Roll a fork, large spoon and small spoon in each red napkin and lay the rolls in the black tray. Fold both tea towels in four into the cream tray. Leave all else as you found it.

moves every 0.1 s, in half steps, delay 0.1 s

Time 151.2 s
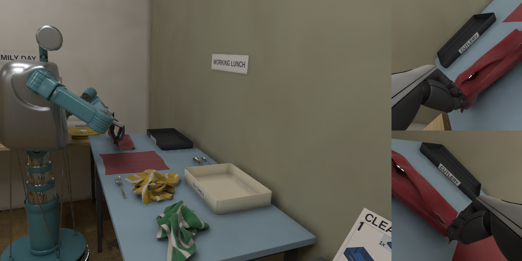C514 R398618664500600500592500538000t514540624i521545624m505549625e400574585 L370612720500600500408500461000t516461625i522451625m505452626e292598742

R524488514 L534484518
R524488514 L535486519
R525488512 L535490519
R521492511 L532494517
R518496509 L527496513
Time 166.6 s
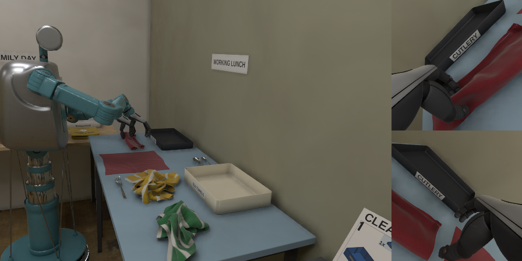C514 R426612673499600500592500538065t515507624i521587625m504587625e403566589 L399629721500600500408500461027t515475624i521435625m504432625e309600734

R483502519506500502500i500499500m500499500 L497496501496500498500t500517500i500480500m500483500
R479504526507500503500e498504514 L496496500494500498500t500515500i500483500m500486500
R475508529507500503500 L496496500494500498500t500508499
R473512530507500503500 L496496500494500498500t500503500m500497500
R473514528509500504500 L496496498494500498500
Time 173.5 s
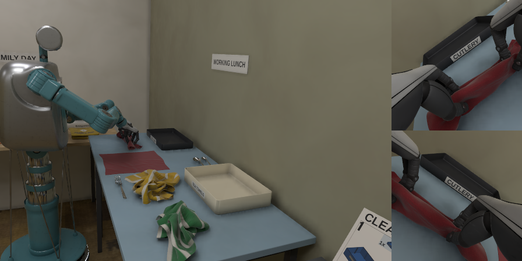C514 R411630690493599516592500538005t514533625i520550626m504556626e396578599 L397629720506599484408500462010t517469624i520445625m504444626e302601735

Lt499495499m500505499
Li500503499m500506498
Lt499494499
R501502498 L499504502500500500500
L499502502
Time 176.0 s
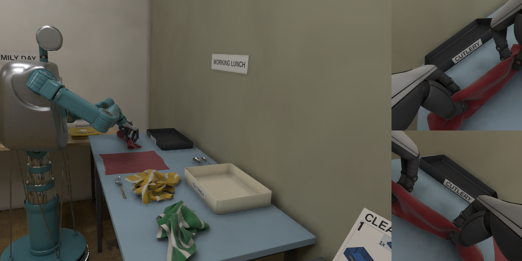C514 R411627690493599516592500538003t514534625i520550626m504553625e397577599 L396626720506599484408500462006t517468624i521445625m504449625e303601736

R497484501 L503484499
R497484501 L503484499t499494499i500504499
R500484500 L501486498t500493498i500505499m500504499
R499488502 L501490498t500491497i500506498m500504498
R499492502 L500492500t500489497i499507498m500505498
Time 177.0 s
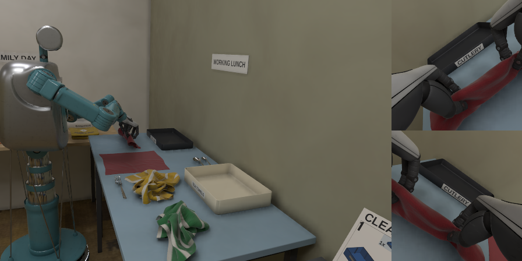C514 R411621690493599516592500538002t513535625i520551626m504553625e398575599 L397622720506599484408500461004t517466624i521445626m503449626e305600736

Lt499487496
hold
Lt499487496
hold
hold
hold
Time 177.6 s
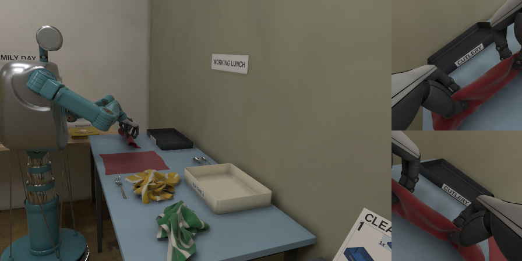C514 R411622690493599516592500538002t513535625i520551626m504553625e398575599 L397622720506599484408500461004t517466624i522445626m503450626e305600736

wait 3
R500494500 L501494498
R500488500 L501488498
R501482498 L502482496
R502480496 L504478495
R504474495 L507472494
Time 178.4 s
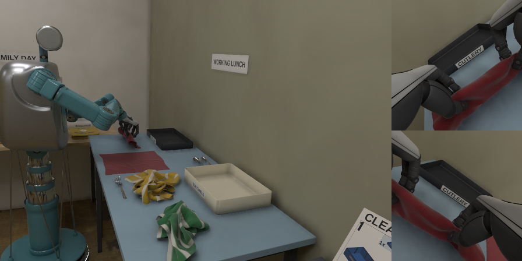C514 R411618689493599516592500538002t513535625i520551626m504553625e399574599 L397618720506599484408500462004t517466624i522445626m503450626e306599737

R509470495e511480494 L510468496
R517470496 L518468494
R521474496 L521472496
R523480496 L523480496
R520488499 L520486498
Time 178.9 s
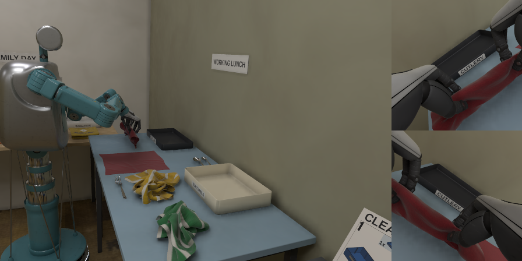C514 R415611688493599516592500538002t513535625i520551626m504553625e401570598 L402611719506599484408500461004t517466624i522445626m503450626e313597736

R517492501 L516490498
R513494501 L512494498
R506496500 L507498499
hold
hold
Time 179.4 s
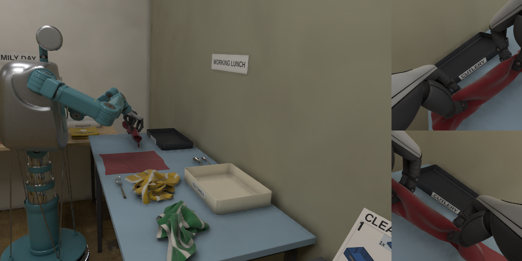C514 R418610688493599516592500538002t513535625i520551626m504554625e402569598 L404610718506599484408500462004t517466624i522445626m503450626e316596736

hold
hold
B508501500
B522504500
B537506500
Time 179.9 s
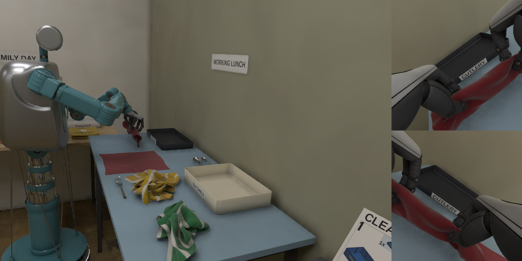C514 R419610689494599516592500538002t513535625i520551626m504554625e403569598 L406609719507599484408500462004t517466624i522445626m503450626e317596736

L507504505 B547507500
B549508500
B542507500
B530505500
B514502500
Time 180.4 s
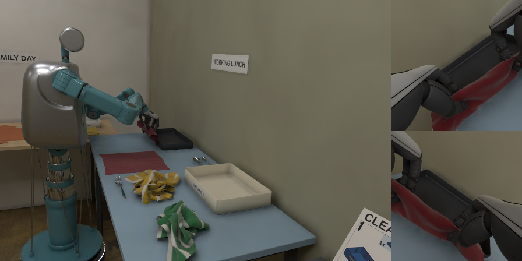C514 R441611702493599515592500538002t513535625i520551626m504554625e422569611 L427610733506599484408500462004t517466624i522445626m503450626e337596749

hold
hold
hold
hold
hold
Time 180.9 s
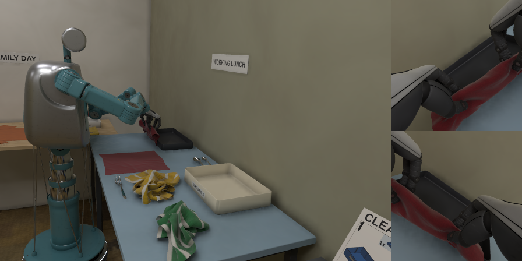C514 R442610703493599516592500538002t513535625i520551626m504554625e425569612 L428610733506599484408500462004t517466624i522445626m503450626e340596750

hold
hold
R507500503 L507500503
R515500506 L515500506
R524500510 L524500510
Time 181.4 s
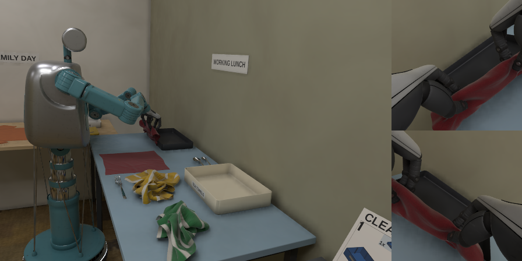C514 R443610703493599516592500538002t513535625i520551626m504554625e426569613 L430610734506599484408500462004t517466624i522445626m503450626e341595750

R531500513 L533500514
R541500517 L541500517
R546502519 L548502520
R548504520 L550504521
R548508520 L548508520
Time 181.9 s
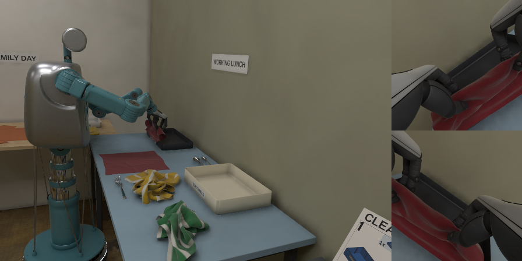C514 R454611708493599515592501538002t513535625i520551626m504554625e426567618 L441611738506599484408499462004t517466624i522445626m503450626e349592749

R541512517 L541514517
R531518513 L533518514
R522516509 L522516509
R515512506 L515510506
R507506503 L507506503
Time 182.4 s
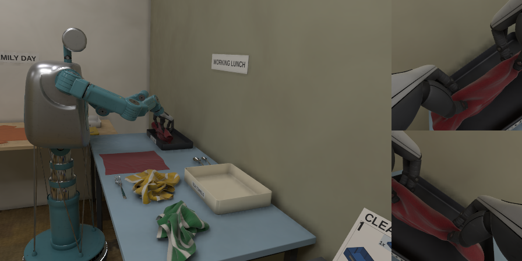C514 R461614711493599515592500538002t513535625i520551626m504554625e425566622 L448614742506599484408499462004t517466624i522445626m503450626e353589748

hold
hold
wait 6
R500502500 L500502500
R499506502 L500506500
R499510502 L500510500
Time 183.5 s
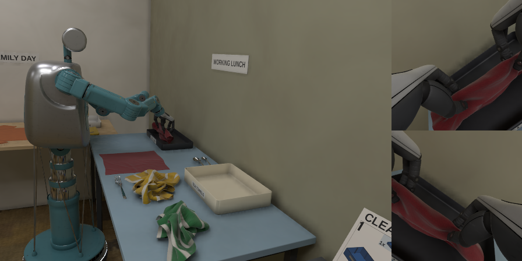C514 R462615711493599516592500538002t513535625i520551626m504554625e424567623 L449615742506599484408500462004t517466624i522445626m503450626e353589748

R500512500 L503512499
R500516500 L503514499
R502518501e499500502 L502518501
R502520501 L502520501
R504518502 L504518502
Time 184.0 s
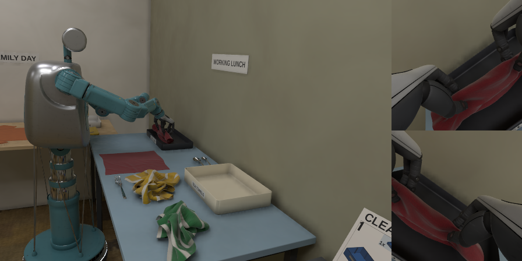C514 R462619711493599516592500538002t513535625i520551626m504553625e424568623 L449619742506599484408500462004t517466624i522445626m503450626e353590747

R506520502 L506516502
R507518503 L507516503
R511516505 L511514505
R513512505 L513512505
R515510506 L517508507
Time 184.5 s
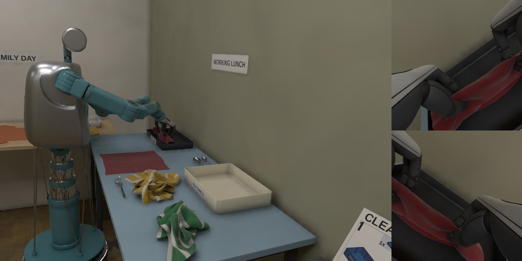C514 R464624712493599516592500538002t513535625i520551626m504553625e422569625 L451623743506599484408500462004t517466624i522445626m503450626e354590746

R517510507 L517508505
R517508507 L517508505
R517506507 L517506507
R516506509 L519504508
R518506509 L517506507
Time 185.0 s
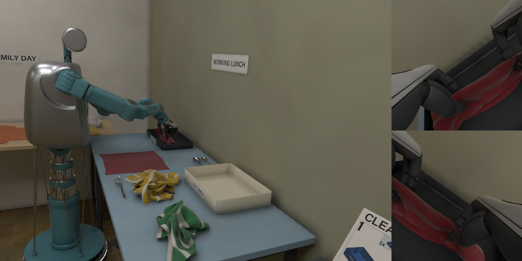C514 R468626714493599516592500538002t513535625i520551626m504553625e421568629 L455625744506599484408500462004t517466624i522445626m503450626e357588745

R519506508 L517506507
R519506508 L519504508
R519504508 L519504508
R518504509 L519504508
R515504506 L516504504
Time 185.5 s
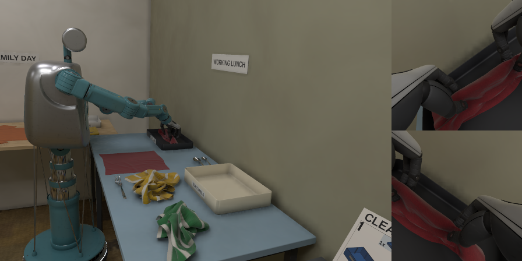C514 R473627716493599516592500538002t513535625i520551626m504553625e419567636 L460627747506599484408500462003t517466624i522445626m504450626e362584744

R513502505 L514502503
R509500504e497486518 L509500504
R507500503e499486513 L507500503
hold
hold
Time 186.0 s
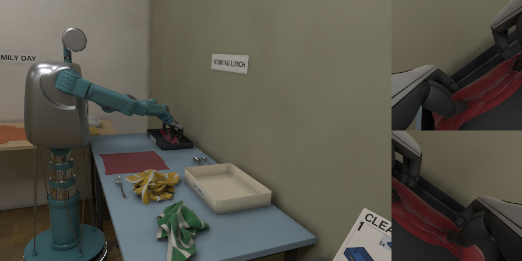C514 R476628717493599516592500538002t513535625i520551626m504553625e417564641 L463627748506599484408500462003t517466624i522445626m504450626e365582743

hold
hold
R500502500 L500502500
L500504500
R499504502 L500504500
R497504501e502494501 L500504500
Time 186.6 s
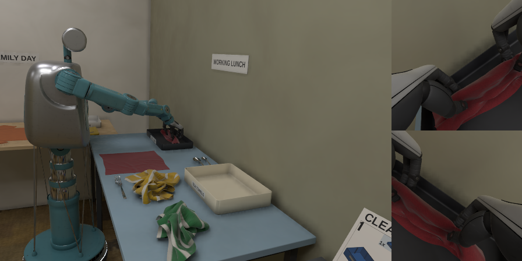C514 R476628717493599516592500538002t513535625i520551626m504553625e417564641 L463628748506599484408500462003t517466624i522445625m504450626e365582743

hold
R500502500
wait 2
Lt499488496
Rt503508498i500497499m500504500 Lt499495498i499502499m501498499
Rt502493500i501514501m500515501 Lt498508500i499488500m500485500
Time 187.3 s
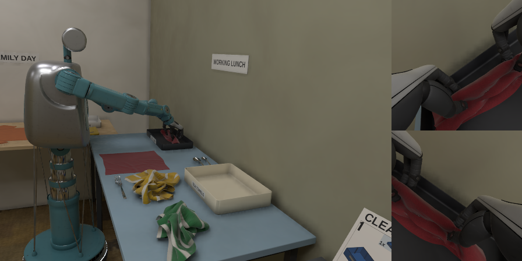C514 R476628717493599516592500538002t513535625i520551626m504554625e417563641 L463628748506599484408500462003t517466624i522445625m504450626e365582743

Rt502482500i501525500m500518500 Lt498517500i499479500m500472501
Rt501479500i500524500m500517500 L500502500t498519501i500479500m500478500
Rt500485500i500516499m500512500 Lt499512500m500486499
Rt500494500i500506499 Lt500506500i500495500
Rt500499500 Lt500502500i500499500
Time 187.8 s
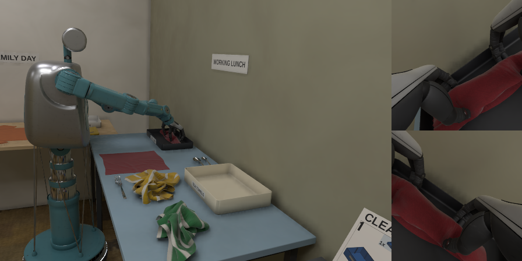C514 R476629717493599516592500538043t515517625i521576626m504574625e417563641 L463628748506599484408500462044t515483624i521423626m504425626e365582742

Lt500501500
Lt500499500
Lt500499500
hold
hold
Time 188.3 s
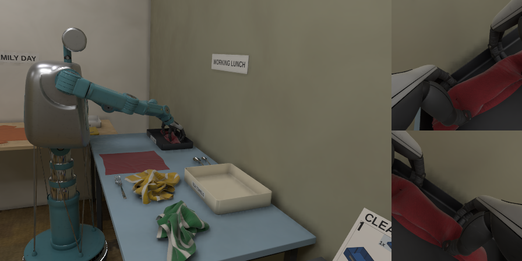C514 R476629717493599516592500538046t515516625i521577625m504577625e417563641 L463628748506599484408500462046t515484624i521422626m504423625e365582743

hold
R500490500 L500492500
R501478498 L500480500
R499464497 L499468502
R500454496 L497460503
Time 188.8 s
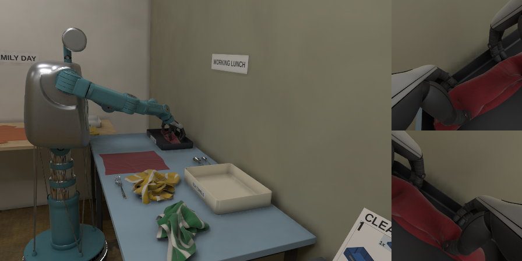C514 R476626717493599516592500538046t515516625i521577625m504577625e419562639 L463626748506599484408500462046t515484624i521422626m504423625e365581743

R499444487498500499500 L491450505502500501500
R498440473494500498500 L484444508504500502500
R498448458493500497500 L471448514507500503500
R497458445493500497500e532478438 L458458517507500503500
R496468436492500499500e528480432 L449468518507500503500
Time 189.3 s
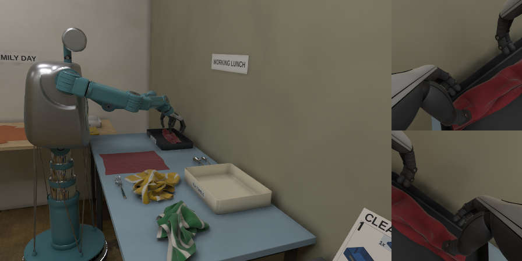C514 R476613712495599513592499538046t515516625i521577625m504577625e425558629 L459614750506599487408500462046t515484624i521422626m504423625e363581747

R496474431492500499500e522484431 L445474518507500503500
R495482429492500499500e517488433 L441478517508500506500
R495484429493500497500 L440478514508500506500
R495488429493500497500 L440480510
R495490429 L439484507504500502500e457510530
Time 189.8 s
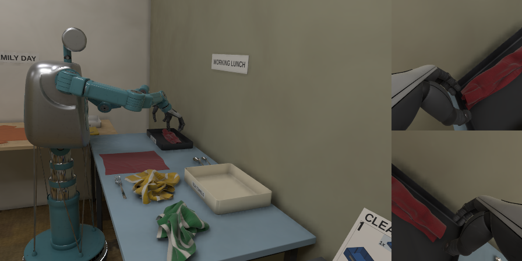C514 R475606691499600505593499538046t515516625i521577625m504577625e431553607 L443606755503600495408501461046t515484624i521422626m504423625e351585756

R493492428496500500500 L438484505504500502500
R493492428 L436484502503500503500
R491494427496500500500 L437486500503500503500
R492496430 L438490498503500503500
R493496439496500498500e491488442 L445494497503500503500
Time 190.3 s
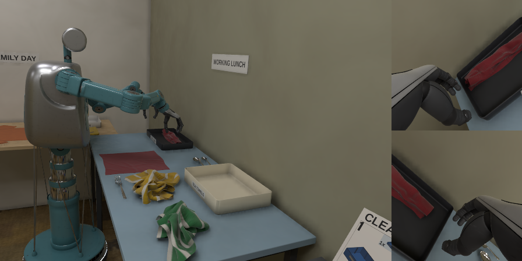C514 R473604672499600502593500538046t515516625i521577625m504577625e431552589 L426602755501600499408501461046t515484624i521422626m504423625e339588762

R493498449 L454496496
R494500461 L466498494
R496500472497500501500 L476500495
R499500487 L487500499502500501500
hold
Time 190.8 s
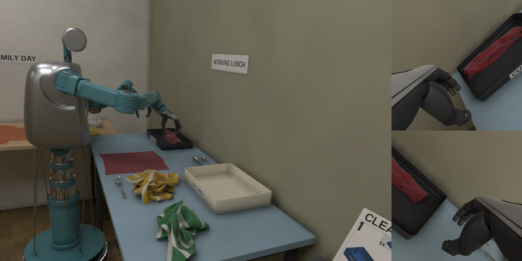C514 R471604661500600500593500538046t515516625i521577625m504577625e429551581 L417601754500600500408500461046t515484624i521422626m504423625e333589763

R500500500 L500500500
hold
hold
B498497500
B494490500
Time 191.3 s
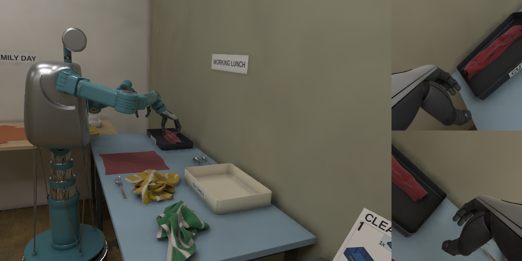C514 R471604661500600500593500538046t515516625i521577625m504577625e429551581 L416601754500600500408500461046t515484624i521422626m504423625e333589763

B489480500
B484470499
B479460499
B475453499
B473448499
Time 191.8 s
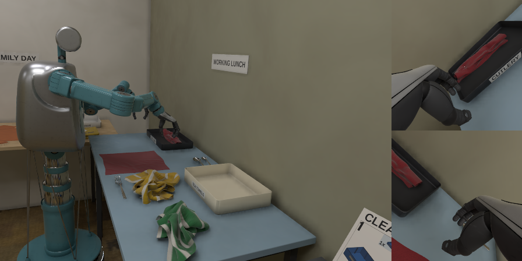C514 R469604640500600500593500538046t515516625i521577625m504577625e427551560 L415601734500600500408500462046t515484624i521422626m504423625e331589743

B471445499
B471444500
B471445500
B472448499
B475454499
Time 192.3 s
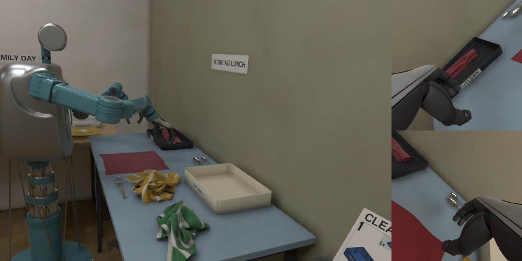C514 R466604608500600500593500537046t515516625i521577625m504577625e424551532 L412601702500600500408500462046t515484624i521422626m504423625e329589715

B479461499
B484469499
B489478500
B494488500
hold
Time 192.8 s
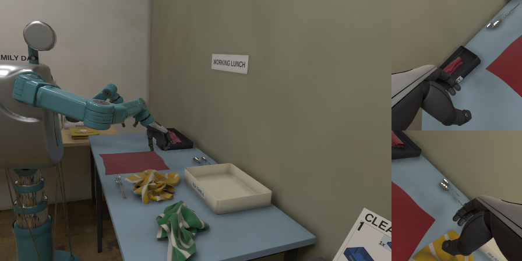C514 R464604587500600500593500537046t515516625i521577625m504577625e421551508 L410601681500600501408500462046t515484624i521422626m504423625e327589692

hold
hold
hold
hold
hold
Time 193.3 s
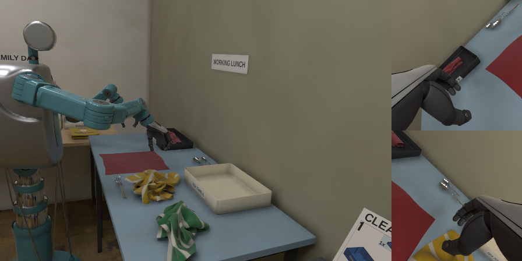C514 R464604588500600500593500537046t515516625i521577625m504577625e421551508 L410601681500600500407500462046t515484624i521422626m504423625e327589691

hold
Rt500499500i500501500m500499500
Rt500493501i499508501m500489495
Rt500483501i497518501m501474480
Rt500476499i495523499m502469460
Rt500479497i495519497m501480461
Ri497511497m501493472
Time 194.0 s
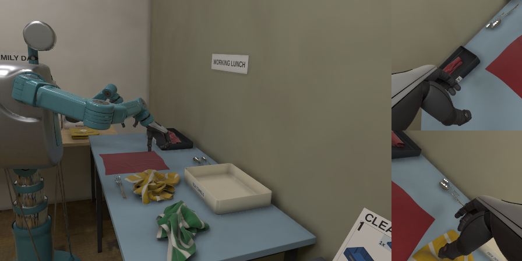C514 R464604588500600500593500537058t515501626i518595627m505551605e421551508 L410601681500600500407500462046t515484624i521422626m504423625e327589691

hold
Rm500499494
Rm500499497
hold
R498500495t501512502i500489502
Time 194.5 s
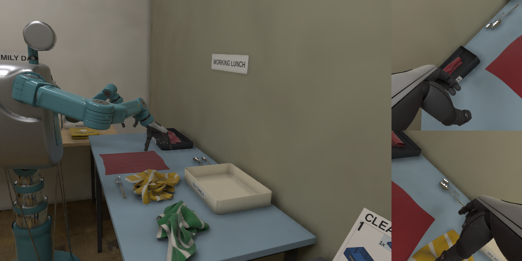C514 R464604588500600500593500537072t515488623i515606624m506544575e421551508 L410601681500600500407500462046t515484624i521422626m504423625e327589691

R494500489t501516501i500484500
R489500478t500516496i500484497
R484502470t500513490i500488490
R480502459t500512484i500489484
R474504451t501510487i501489487
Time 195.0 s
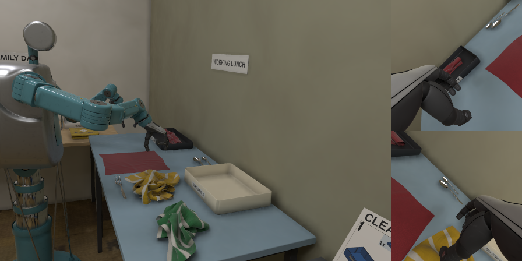C514 R462604583500600500593500537043t515507620i515586621m506544575e420551503 L410601681500600500407500462046t515484624i521422626m504423625e327589691

R470506445t501512491i501490492
R469508444t501511497i501490498
R468508446t501511499i501490500
R466510445t500503500i500499500
R465512447t500500499i501499499m500500498
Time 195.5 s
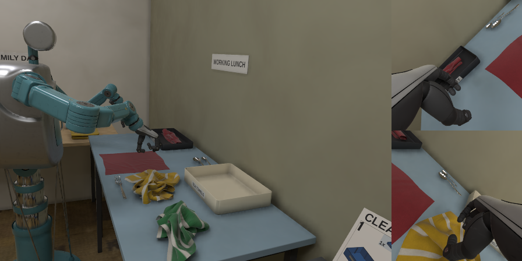C514 R454605568500600500593500537015t517526607i517568608m506544575e411550487 L410601681500600500407500462046t515484624i521422626m504423625e327589691

R464514449t500497500i501496500m500500499
R464514449t500501500
R462516450t500503500i500496500m500500501
R463518453t501504500
R462522455t501504500
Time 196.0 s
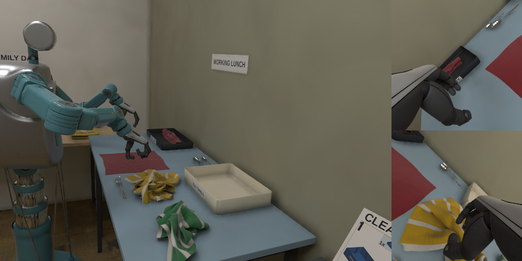C514 R445609556500600500593500537013t517526607i518564608m506543574e403548477 L410601681500600500407500462046t515484624i521422626m504423625e327589691

R461526456t500500499i500498499
R463530459t500502498i501495498m500500498
R466536462t499500500i500499500m501500500
R467544469t500503500i500498500m500500499
R475548477t500501501i499502501m500500501
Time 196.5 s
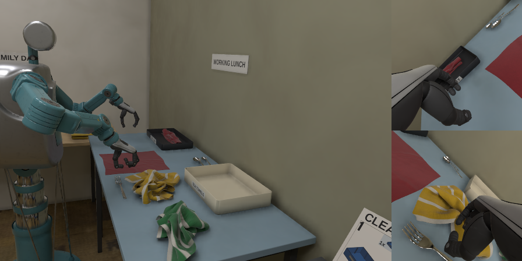C514 R436616545500600500593500537008t517529605i518561607m506543573e393545468 L410601681500600500407500462046t515484624i521422626m504423625e327589691

R483544484
R490536492
R494530498i500501500
R498520499
hold
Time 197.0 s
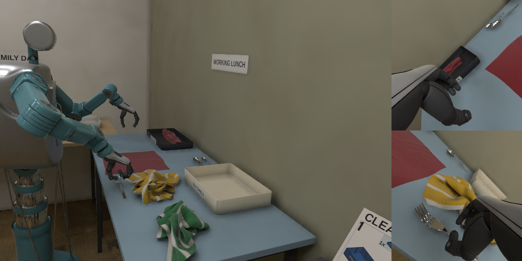C514 R431627541500600500593500537008t517530606i518563608m506543574e392548467 L410601681500600500407500462046t515484624i521422626m504423625e327589691

hold
hold
R501504498
R501508496
R501514496500498500500
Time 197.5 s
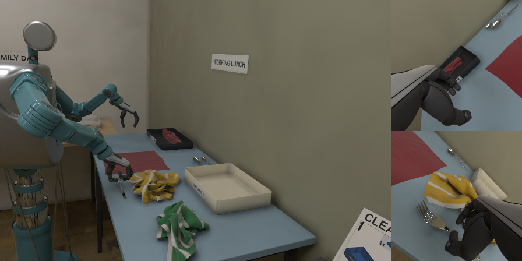C514 R431628541500600500593500537008t517530606i518564608m506543574e392548467 L410601681500600500407500462046t515484624i521422626m504423625e327589691

R501518496
R501522496
R501522498
R500516500
R500512500
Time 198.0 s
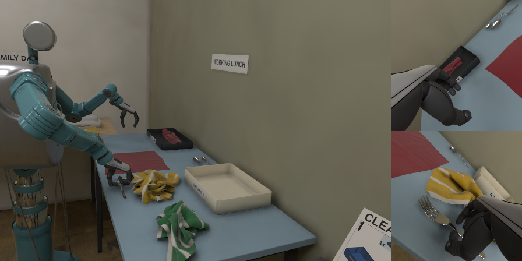C514 R432633540500600500592500538008t517530606i518564608m506543574e392550468 L410601681500600500407500462046t515484624i521422626m504423625e327589691

hold
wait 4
R502500501
hold
hold
hold
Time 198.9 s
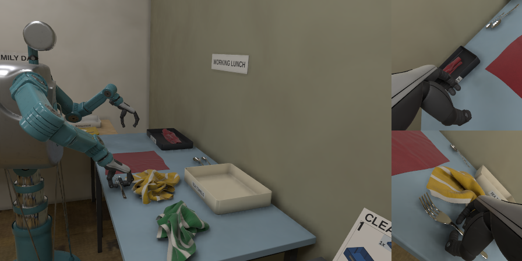C514 R432634540500600500593500538008t517530606i518564608m506543574e392550469 L410601681500600500407500462046t515484624i521422626m504423625e327589691

Rt500505500i500495500
hold
hold
Rt500502500i500495500
Ri500495500
Rt500501500i501495500
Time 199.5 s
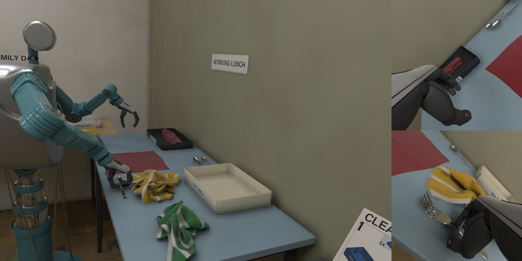C514 R432634540500600500592500538000t517535607i518558608m506543574e392550469 L410601681500600500407500462046t515484624i521422626m504423625e327589691

Rt500502500i501495500
Rt500503500i500498500
Rt500500499i500499499
Rt501502497i501497497m500500497
Rt501502498
Rt501503498i501496498m500500497
Rt500503499i500497499m500500497
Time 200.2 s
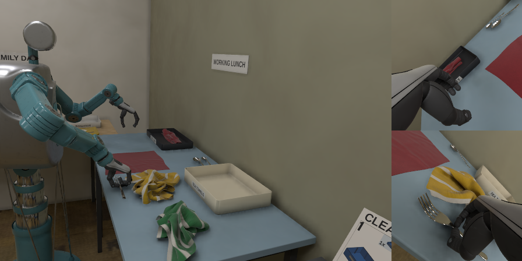C514 R432634540500600500593500538000t518536605i520553607m506543571e392550469 L410601681500600500407500462046t515484624i521422626m504423625e327589691

Rm500500497
Rm500500497
R500500500m500500497
R500494500
R500486500m500501498
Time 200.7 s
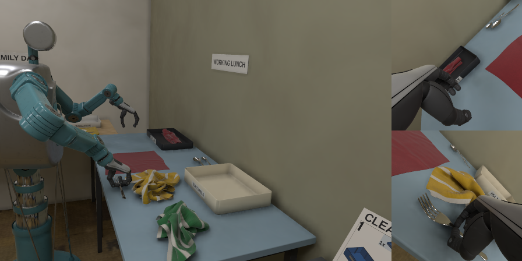C514 R432634540500600500593500538000t518537605i519553607m506543567e392550468 L410601681500600500407500462046t515484624i521422626m504423625e327589691

R500480500
R500480500
R500482500
R500482500
R500488500
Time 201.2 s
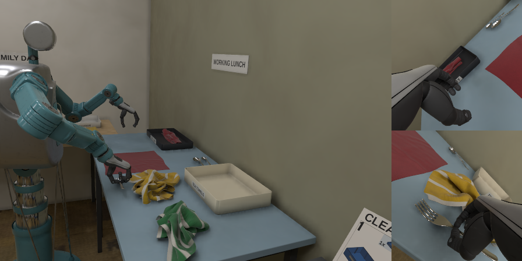C514 R432630540500600500593500538000t518537606i519553607m506544565e391548467 L410601681500600500407500462046t515484624i521422626m504423625e327589691

hold
hold
R500494511
R498488521
R497480533e521502513
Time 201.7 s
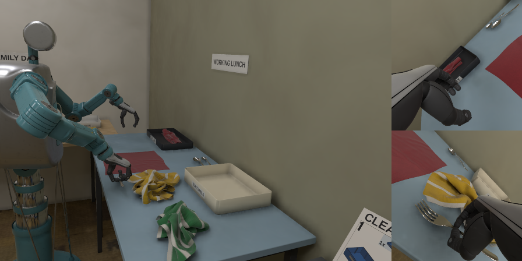C514 R432628541500600500593500538000t518537606i519553607m506544565e391548467 L410601681500600500407500462046t515484624i521422626m504423625e327589691

R498476542
R500478558
R501486572
R505492579
R507498580
